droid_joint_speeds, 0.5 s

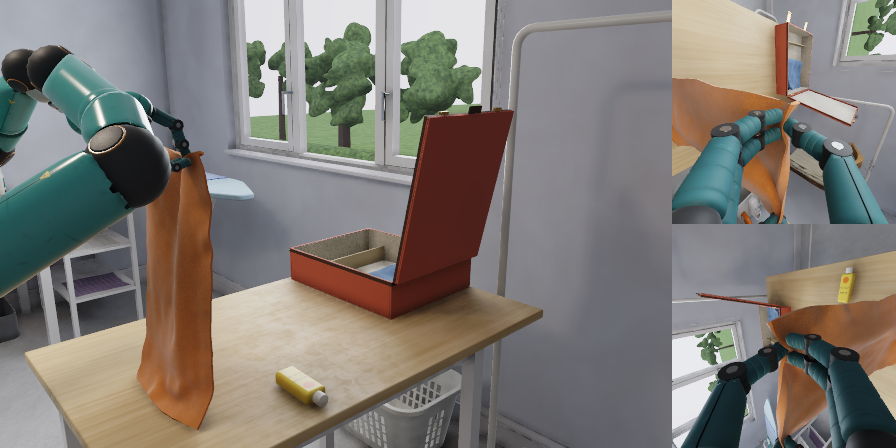R joints 129 51 -57 105 -111 104 75, 526 -47 504, 80 0 -60, -60 -4 -80, 0, tips 0 -4 146, 12 10 145, -12 11 145. L joints 121 64 -48 111 -110 105 66, 527 147 509, 80 2 -60, 60 -4 80, 0, tips 0 6 146, 12 -9 146, -12 -10 146. Torso joints 441. Base. Camera 106 -956 624, 62 74 -25, 76 -65 -1

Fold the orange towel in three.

[-0.49, -0.15, -0.01, -0.22, -0.12, -0.17, -0.15, 1.00, 0.000, 0.000, 0.000, 0.000, 0.000, 0.000, 0.000, 0.000, 0.000, -0.48, -0.18, -0.03, -0.22, -0.14, -0.16, -0.15, 1.00, 0.000, 0.000, 0.000, 0.000, 0.000, 0.000, 0.000, 0.000, 0.000, 0.084, 0.000, 0.000, 0.000]
